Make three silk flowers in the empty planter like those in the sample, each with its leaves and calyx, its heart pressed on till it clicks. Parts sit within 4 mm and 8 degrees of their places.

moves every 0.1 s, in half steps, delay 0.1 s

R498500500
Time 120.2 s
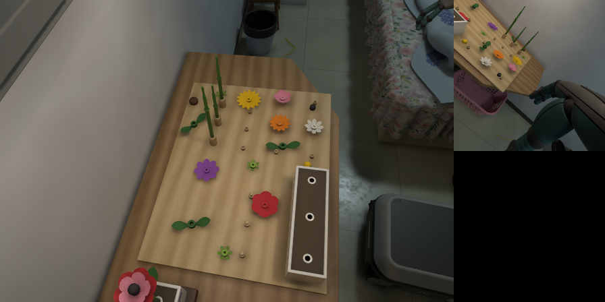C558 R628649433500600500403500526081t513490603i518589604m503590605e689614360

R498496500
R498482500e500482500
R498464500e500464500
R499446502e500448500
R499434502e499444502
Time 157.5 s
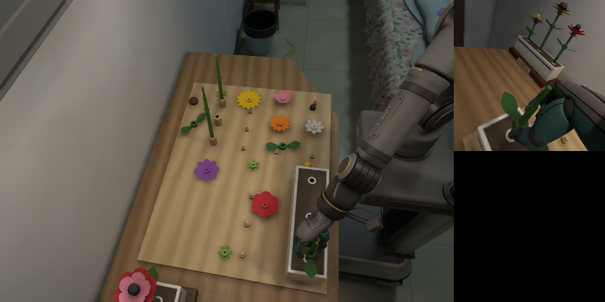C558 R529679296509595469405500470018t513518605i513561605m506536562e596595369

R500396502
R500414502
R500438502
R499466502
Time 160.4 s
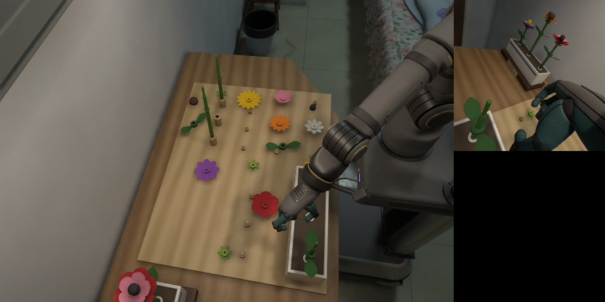C558 R517673307508597479407500464022t513516591i513565592m506536562e591596371

R391576502519486510500t501501500i501495500
R389572493517486510500
R387570487517488510500t501500500
R388570482515488511500t500503500i500499500
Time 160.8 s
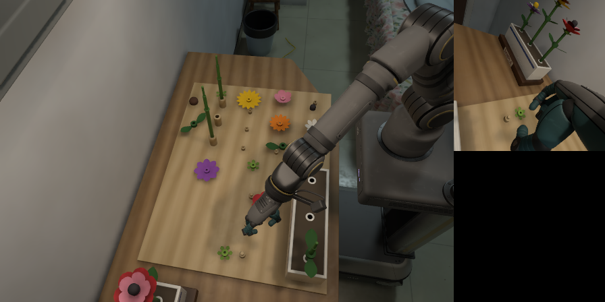C558 R496688308505600492410500456017t514518591i514558592m506536562e573605367

R394570479515490509500t499500499i500498499
R410566479510492508500t500503499i501495498m500500498
R431558480508494506500t500500499i500499500m499500500
R460548487t500502500i500498500m500500499
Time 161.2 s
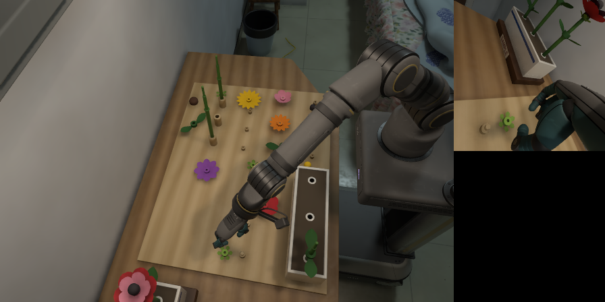C558 R480699305501600499413501451013t514520590i515555591m505536561e560619361

R482538494i499503501m500500501
R496524499
hold
hold
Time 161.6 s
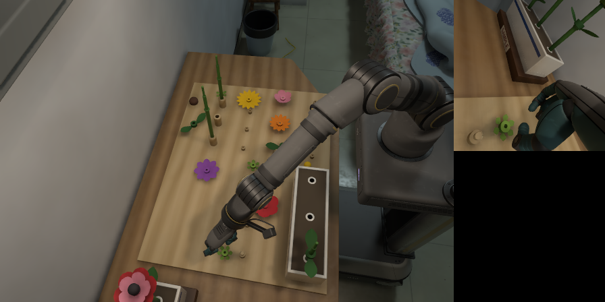C558 R478705304500600500413500450013t514522590i514558592m505536562e558623359

hold
hold
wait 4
R502512501
R502528501
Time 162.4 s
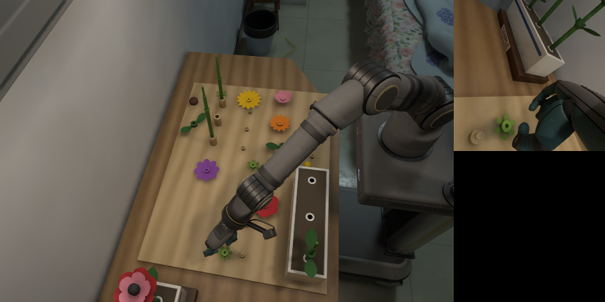C558 R478706304500600500413500450013t514522590i514558592m505536562e558623359

R502548501
R502558501
R502556501
R502544501
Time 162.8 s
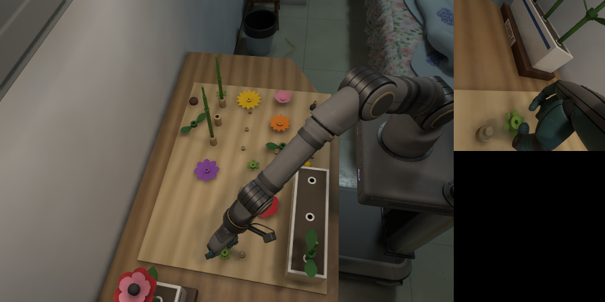C558 R478714304500600500413500450013t514522590i514558592m505536562e556626357

R500524502
hold
hold
hold
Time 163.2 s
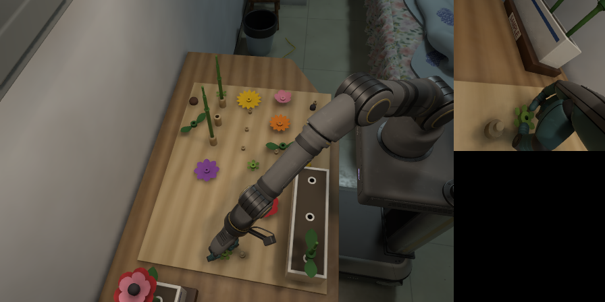C558 R478717304500600500413500450013t514522590i514558592m505536562e555628356

Rt501505500i501495500
hold
Ri501495500
Ri500495500
R500500502i500495500
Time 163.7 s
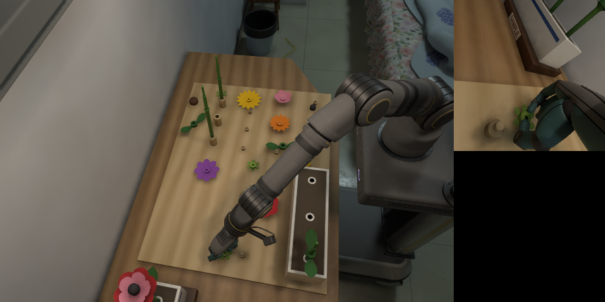C558 R478717304500600500413500450006t515526590i515552592m505536562e555628356

Rt500497500i500499500
R500500502t500500499i501498498
Rt500503498i501497498m500500497
R500494502t500502499
R500484502t500504499i500496499
